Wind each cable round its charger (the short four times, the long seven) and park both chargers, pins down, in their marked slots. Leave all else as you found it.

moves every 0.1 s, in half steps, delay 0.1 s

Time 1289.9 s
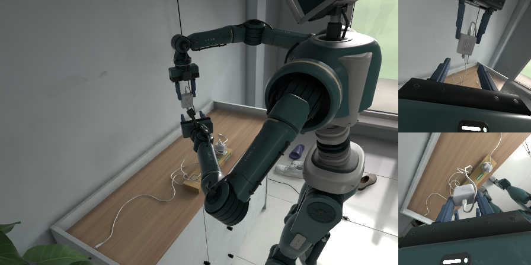C530 R479612522500600500585500552050e550559545 L483626503482501598598500518064e509621375

R500500500500390498500
R500500500500388500500
R500500500498388500500
R500500500498388500500
R500500500500388500500
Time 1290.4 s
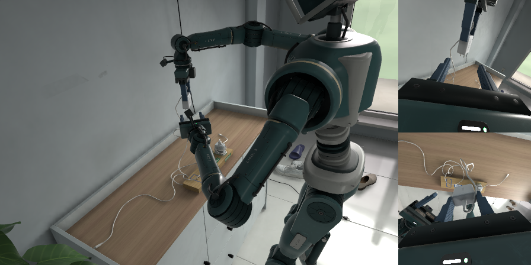C530 R479613522500600500508500600050e550561545 L483626502483501599599500517064e509622375

R500498500500388500500
R500498500500390498500
R500500500500390498500
R500500500500388500500
R500500500498388500500
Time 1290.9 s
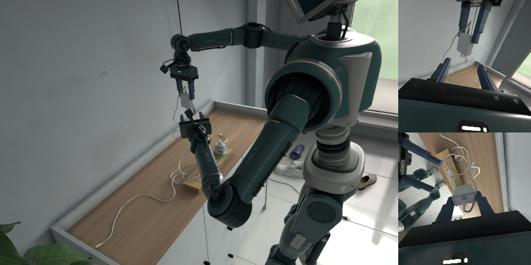C530 R479613522500600500418500557050e550562545 L483626502483501599599500517064e509622375

R500498500498388498500
R500498500500388498500
R500500500500388500500
R500500500500388500500
R500500500500388500500
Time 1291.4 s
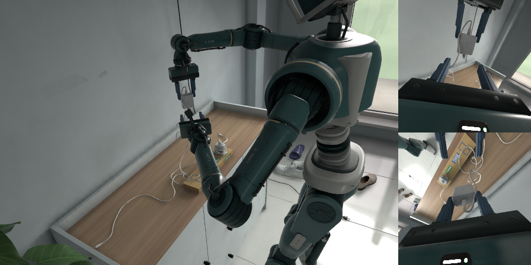C530 R479613522500600500410500457050e550564545 L483626502483501599599500517064e509622375

R500498498500388498500
R500498500500388498500
R500500500500388498500
R500500500500402500500
R500500500498444500500
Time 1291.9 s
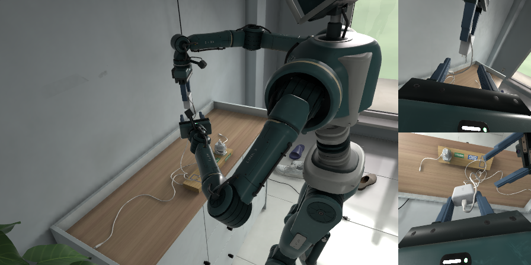C530 R479613522500600500492500400050e550564545 L483626502483501599599500517064e509622375

R500500500500482500500
hold
R500498500500500500500
hold
hold
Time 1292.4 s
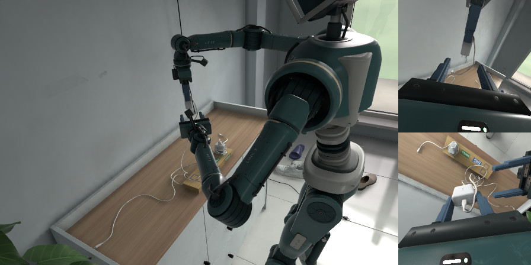C530 R479613522500600500517500401050e550565545 L483626502483501599599500517064e509622375

hold
L499502518500500500492
L496502540
L491500561
L488500569500500500496
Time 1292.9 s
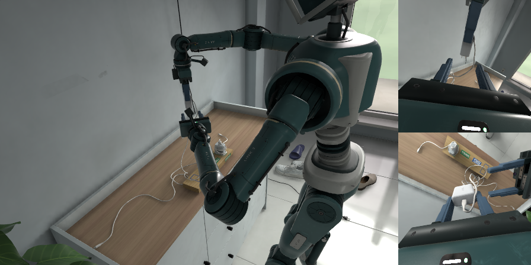C530 R479613522500600500517500401050e550565545 L483626506483501599599500517056e506622378

L490500567
L491502559
L492502542
L496500528
L497500516
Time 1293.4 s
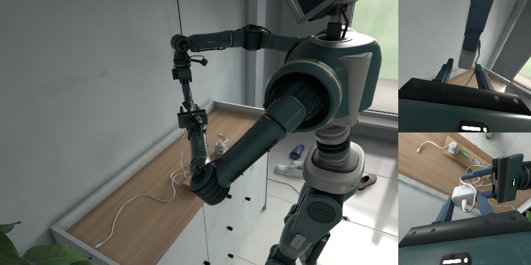C530 R479613522500600500517500401050e550565545 L480627523483500599599500517052e498621394

hold
hold
L502500498500500500460
L502498498500500500460
L500500500500500500460
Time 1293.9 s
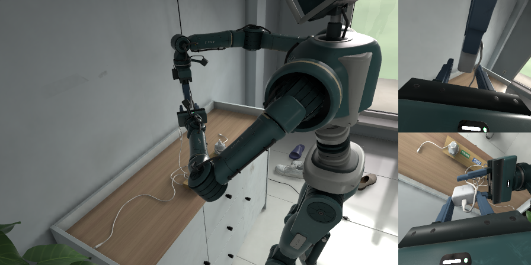C530 R479613522500600500517500401050e550565545 L480627525483501599599500517042e497620396

L498500500500500500462
L500500500
hold
hold
hold
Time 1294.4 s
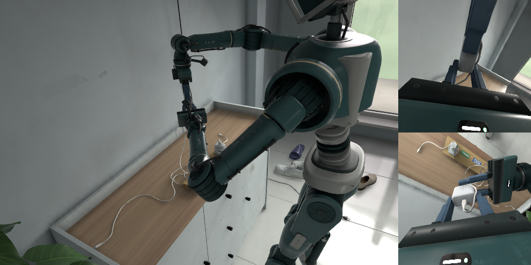C530 R479613522500600500517500401050e550565545 L480626525483501599599500517029e497620396

hold
hold
hold
hold
hold
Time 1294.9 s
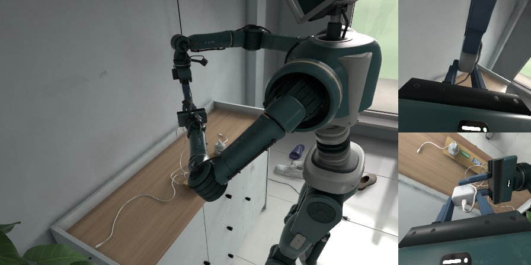C530 R479613522500600500517500401050e550565545 L480626525483501599599501517029e497620396

hold
hold
hold
hold
hold
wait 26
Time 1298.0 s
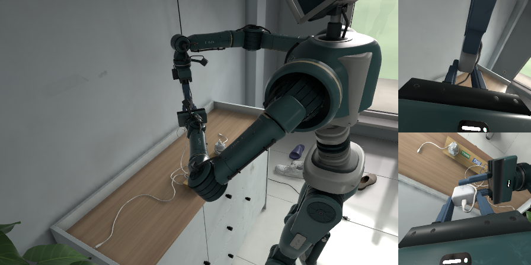C530 R479613522500600500517500401050e550565545 L480626525483501599599501517029e497620396

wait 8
R500500498500500500536
hold
hold
hold
hold
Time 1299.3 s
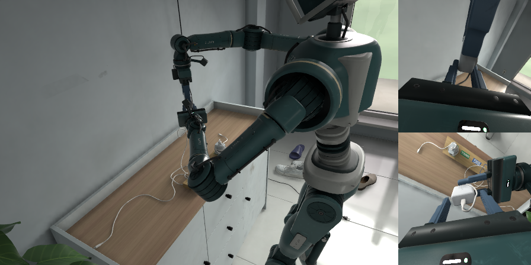C530 R479613521500600500517500401079e550565545 L480627525483501599599500517029e497620396

hold
hold
R500500502500528500500
R500500502500574502500
R500498500500604502500
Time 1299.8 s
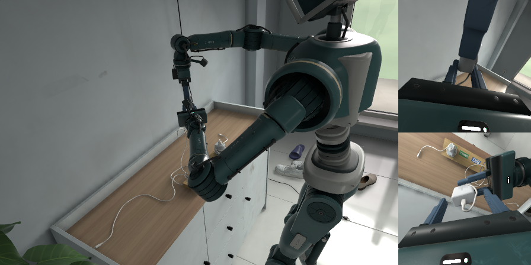C530 R479613522500600500501500400086e550565545 L480627525483501599599500517029e497620396

R500500498500612500500
R500500498500610500500
R500500500502610500500
R500500502502612502500 L500500500500498500500
R500500500500612502500e502490502 L500500500500496500500
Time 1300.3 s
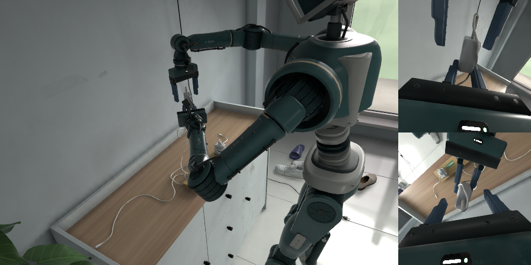C530 R479612522500600500415500448086e550564545 L480627525483501599599500517029e497620396

R500500500500614502500 L500498502502492500500
R502500500500610500500 L500498502502488500500
R502500500500610500500 L500500502500486500500
R500500500500612500500 L498500500500486500500
R500500500500612502500 L498500500500486500500
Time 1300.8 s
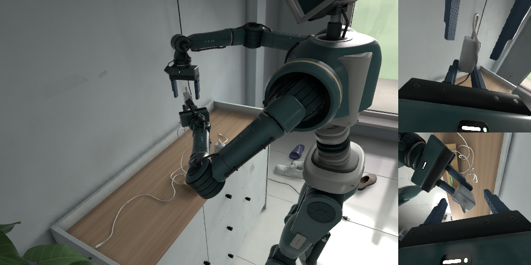C530 R479613522500600500418500557086e550562545 L479627525472500596596500528029e495618397

R500500500502612502500 L500498502500486500500
R500500502502610500500 L500498502500488500500
R500500500500612500500 L500500500500488500500
R500500498500612502500 L498500500500486498500
R500500500500612502500 L498498500500486500500
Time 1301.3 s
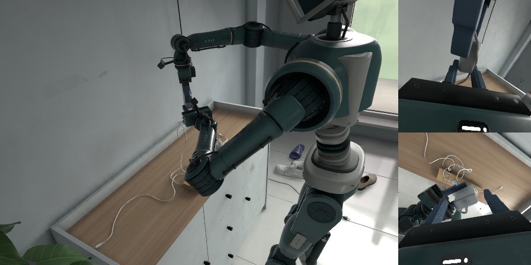C530 R479613522500600500498500600086e550561545 L479626525462500592592500538029e495618399

R500500500500612500500 L498498500500486500500
R500500500502610500500 L500500500500486500500
R500498500502612500500 L500500500500486500500
R500498500500610502500 L500500500500486500500
R500500500500610502500e502484498 L500500500500488500500
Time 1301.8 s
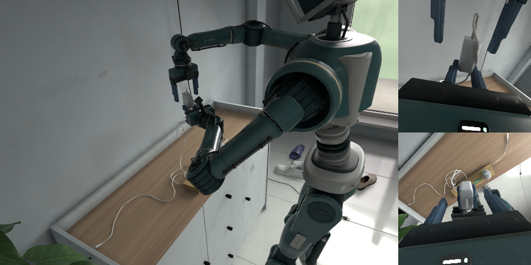C530 R479612522500600500586500552086e550560545 L479626525450500587587500550029e496621403

R502502500500612500478 L500500502500492500500
R500500500500612500500 L500498502500494500500
R500500500500612500500 L498500500
R500500500502612500500
R502500500502610500500
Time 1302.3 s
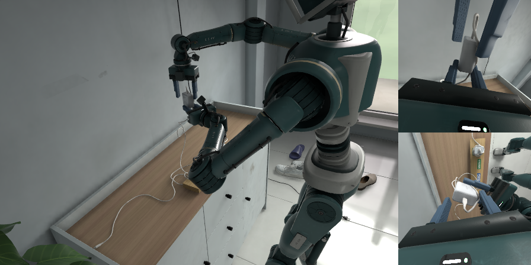C530 R479613522500600500587500451064e550557544 L479626525445501583583500555029e497622405

R500500500500580500500
R500500500500538500500
hold
hold
hold
R500500500500500500460
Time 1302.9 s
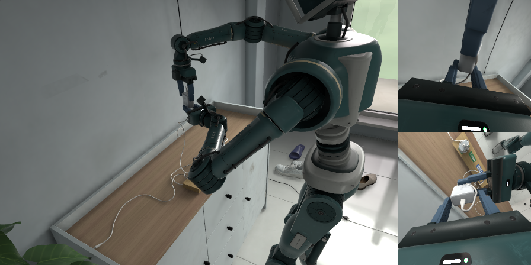C530 R479613522500600500555500417064e550556543 L479626525445501583583500555029e497622405

R500500500500500500460
R500500500500500500460
R500500500500500500460
R502500498500500500460
R502500498500498500490
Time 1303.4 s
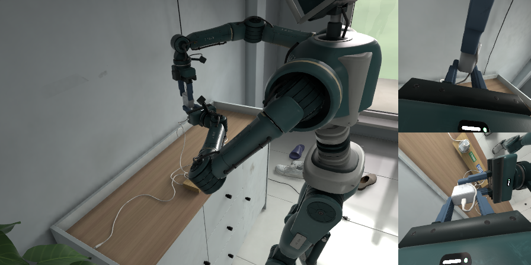C530 R479612522500600500555500416051e550556543 L479626525444500583583501556029e497622405

R500500498498498500490
R500500500498500500490
hold
hold
R502500498500498500500
L498498500502502498523
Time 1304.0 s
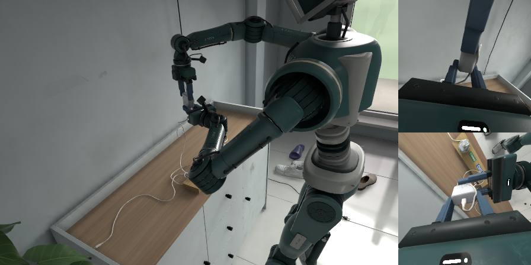C530 R479612522500600500555500417050e550556543 L479626525444500583583501556029e497622405

L498496500
L504498492500500500529
L515500479
L524502463
L533500448500502500500
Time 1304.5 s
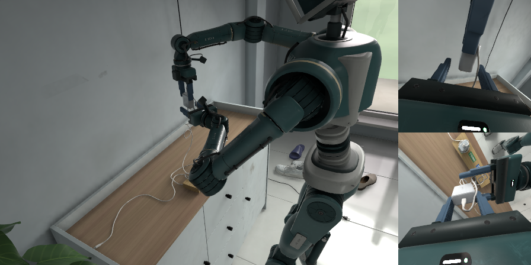C530 R479613522500600500556500417050e550556544 L481626521445500583583500555064e497622401

R500498500500476500500 L531500446500510500500
R500498500500432500500 L519500449500520500500
R498500500500398500500 L503500456500530500500
R498500500500390500500 L494500464500536500500e498454432
R500500500500388498500 L492500470500536502500e505464444
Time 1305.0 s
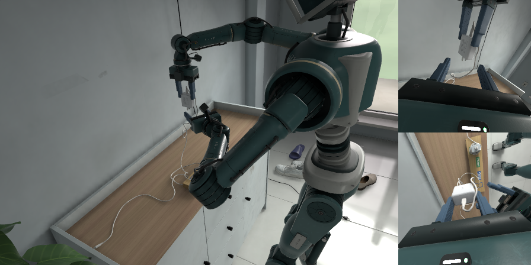C530 R479613522500600500591500458050e550557544 L485626509459500591591500541064e498617386

R502498500500390498500 L491500474500532502500
R500498500498390500500 L495500478500526500500e526510466
R500500500498388500500 L495502482500518500500e527520478
R500500500500388500500 L495504490498510500500e519518489
R500498500500388500500 L496504496e510508495
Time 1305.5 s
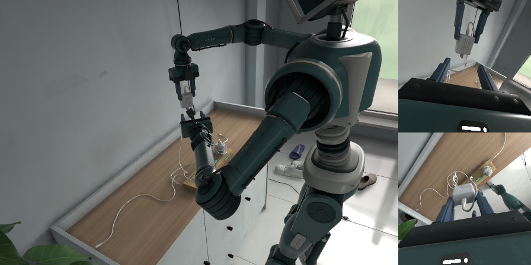C530 R479613522500600500582500557050e550559545 L483626503483500598598500517064e503615375

R500498500500388498500 Le504502500
R500500502500388498500 L500500500
R500500500500386500500
R500500500498388500500
R500498500498390498500
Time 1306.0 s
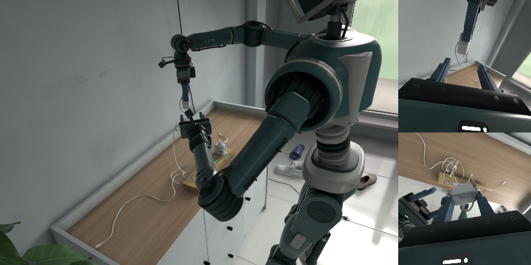C530 R479613522500600500491500600050e550561545 L483626502483500599599500517064e504615374

R500500500500388498500
R500500498500388500500
R500500500498388500500
R500498502498388500500
R500498500500388500500
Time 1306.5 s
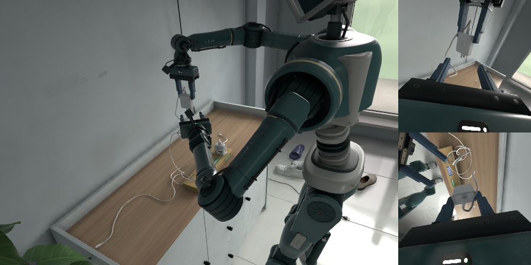C530 R479613522500600500409500542050e550562545 L483626502483500599599500517064e504615374

R500498498500388500500
R500500498500388498500
R500500500500390498500
R500500500500388498500
R500500500500386500500
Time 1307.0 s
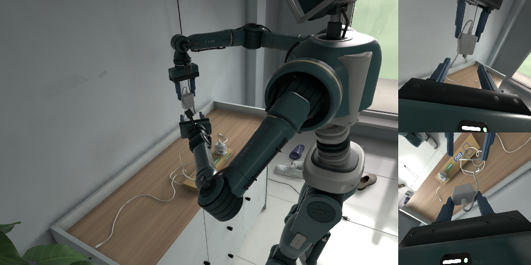C530 R479613522500600500424500435050e550563545 L483626502483500599599500517064e504615374

R500500500498388500500
R500498500500390498500
R500498500500390498500
R500500500500412500500
R500500502500458500500
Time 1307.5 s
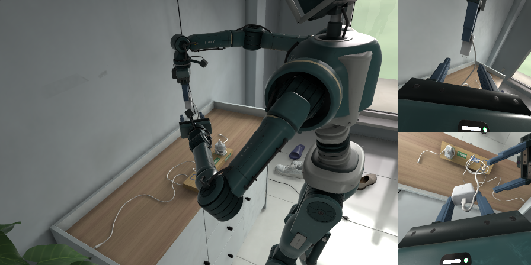C530 R479613521500600500506500400050e550564545 L483626502483500599599500517064e504615374

R500498500500488500500
hold
hold
hold
hold
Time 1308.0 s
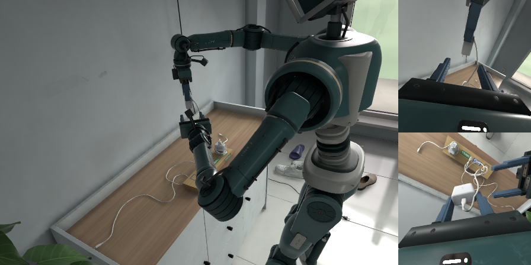C530 R479613522500600500517500401050e550564545 L483626502483500599599500517064e504615374

hold
R500500500
L501500510500500500492
L499500526e493514524
L495500546e476506543
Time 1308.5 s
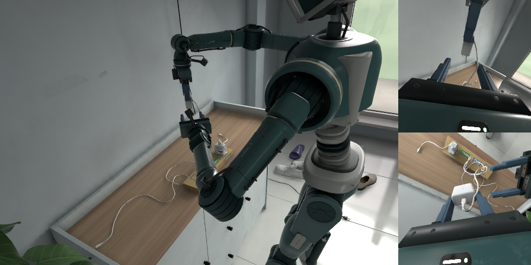C530 R479613522500600500517500401050e550564545 L483626504484500599599500516058e504616375

L490500565500500500500e461496560
L490502571500500500496e460492568
L492502565
L493500550
L494500536
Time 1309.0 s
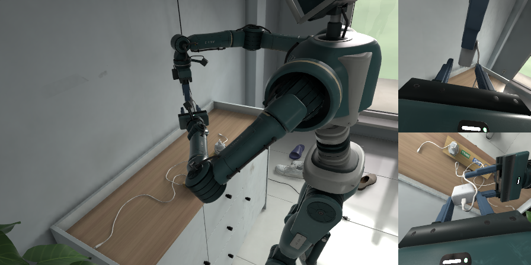C530 R479613522500600500517500401050e550564545 L481626521483500599599500517052e496616391

L495500522
hold
hold
hold
L500500500500500500460
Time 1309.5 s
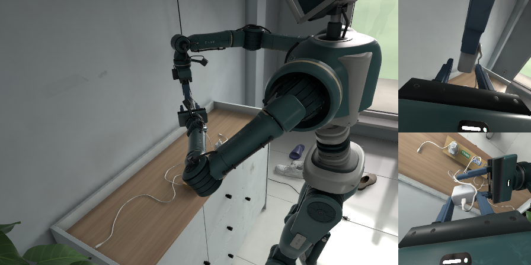C530 R479613522500600500517500401050e550564545 L480626525483501599599500517052e494616396

L500500500500500500460
L500500500500500500460
L502500500500500500460
L500500500500500500465
L502500500
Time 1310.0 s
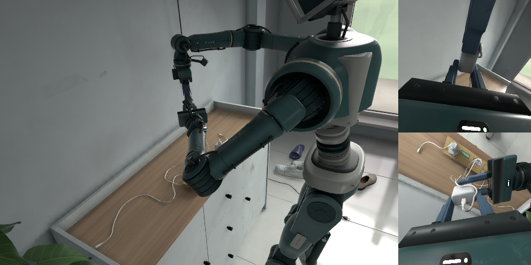C530 R479613522500600500517500401050e550564545 L480626525483501599599500517028e494616396

hold
hold
hold
hold
R500498500500500500536
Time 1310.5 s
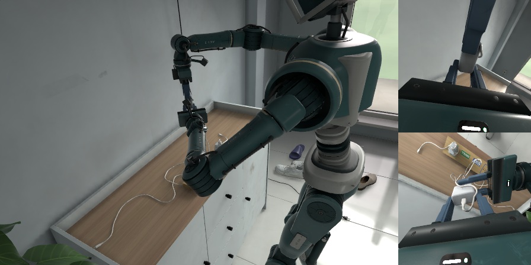C530 R479613522500600500517500401050e550564545 L480626525483501599599500517028e494616396

hold
hold
hold
hold
hold
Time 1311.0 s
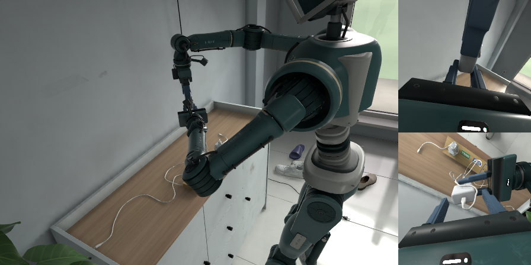C530 R479612522500600500517500401083e550564545 L480627525483501599599500517028e494616396

R500502500500502500500
R500502500500534500500
R500500500500578502500
R500498500500604502500
R500500500500610500500
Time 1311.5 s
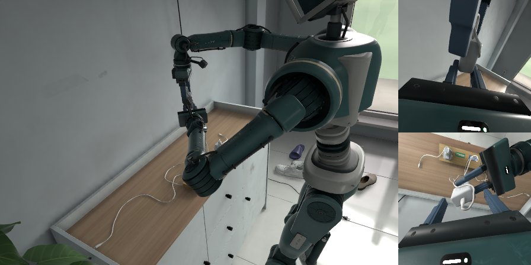C530 R479612522500600500469500405086e550564546 L480626525483501599599500517028e494616396

R500500500500610500500
R500500500502610500500
R500500500502612502500 L500500500500498500500
R500500500500612502500 L500500502500494500500
R500500502500612502500 L500498502502492500500
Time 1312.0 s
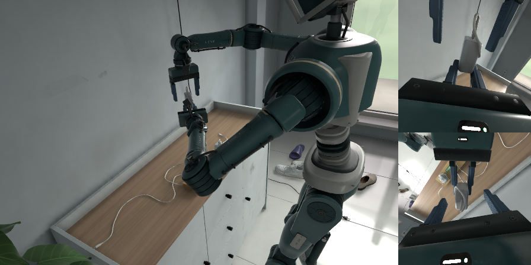C530 R479613521500600500405500469086e550564545 L480627525482501598598500518028e493616396

R500500500500612500500 L500498500500490498500
R500500498500612500500e502490498 L500500500500488498500
R500500500500610500500 L498500500500486500500
R500500502502612502500 L500500502500486500500
R500500500502610502500 L500498502500486500500
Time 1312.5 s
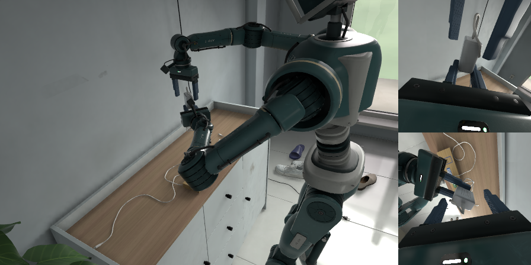C530 R479613522500600500426500567086e550562545 L480626525471500596596500529028e491613398

R500500500500612502500 L500500500500486500500
R500500500500612500500 L498500500500486500500
R502500500500610500500 L498500502500486500500
R502500498500612500500 L500498502500486500500
R500500500502614502500 L500500500500486500500
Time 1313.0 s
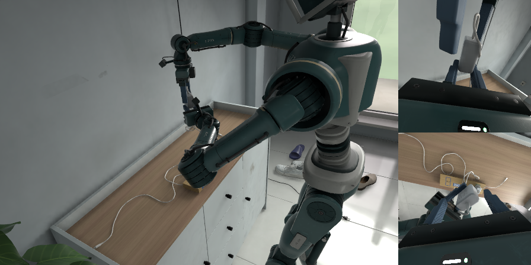C530 R479613522500600500531500595086e550561545 L479626525458501591591500542028e491613402

R500498500502612502500 L498500500500486500500
R500498500500610500500 L498500500500488500500
R500500502500612500500 L500498500500488500500
R500502500500612500500 L500500500500488500500
R500500498500610502478 L500500500500490500500
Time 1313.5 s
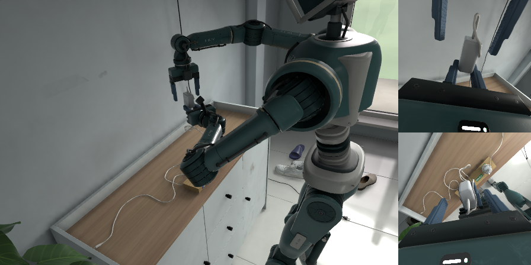C530 R479612522500600500595500531086e550559545 L479626525448501585586500552028e492615405

R500500500502612500500 L498500500500494500500
R500500502502612500500
R500500500500612500500e502486496
R500500500500608502500
R500498498500578502500 L502498500
